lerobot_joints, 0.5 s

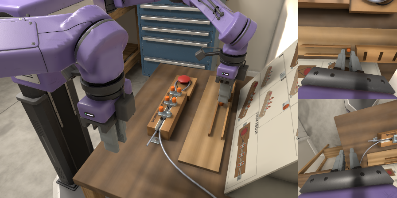R joints 145 65 44 121 -38 -102 78, 421 -279 143, 0 0 -100, 0 100 0, 18. L joints 99 19 73 71 -48 -96 72, 585 78 47, 0 0 -100, 12 99 0, 18. Torso joints 707. Base. Camera 623 -520 472, -36 71 -60, 91 42 -5
{"right_j1.pos": 144.6, "right_j2.pos": 64.8, "right_j3.pos": 43.5, "right_j4.pos": 120.8, "right_j5.pos": -38.1, "right_j6.pos": -101.7, "right_j7.pos": 77.6, "right_grip.pos": 20, "left_j1.pos": 99.3, "left_j2.pos": 18.7, "left_j3.pos": 72.8, "left_j4.pos": 71.4, "left_j5.pos": -48.1, "left_j6.pos": -95.6, "left_j7.pos": 71.9, "left_grip.pos": 19, "t1.pos": 706.8, "forward.pos": 0.0, "left.pos": 0.0, "turn_left.pos": 0.0}

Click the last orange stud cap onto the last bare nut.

{"right_j1.pos": 144.6, "right_j2.pos": 64.8, "right_j3.pos": 43.5, "right_j4.pos": 120.9, "right_j5.pos": -38.2, "right_j6.pos": -101.7, "right_j7.pos": 77.6, "right_grip.pos": 20, "left_j1.pos": 99.9, "left_j2.pos": 18.8, "left_j3.pos": 71.9, "left_j4.pos": 71.4, "left_j5.pos": -47.6, "left_j6.pos": -95.0, "left_j7.pos": 80.1, "left_grip.pos": 19, "t1.pos": 707.0, "forward.pos": 0.0, "left.pos": 0.0, "turn_left.pos": 0.0}
